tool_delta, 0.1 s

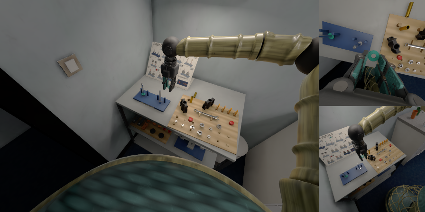R 57 470 552, 1 100 -1, 85 -2 -53, 28. Camera 683, 0 76 64, 100 0 0

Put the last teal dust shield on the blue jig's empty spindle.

R495458492500501497490
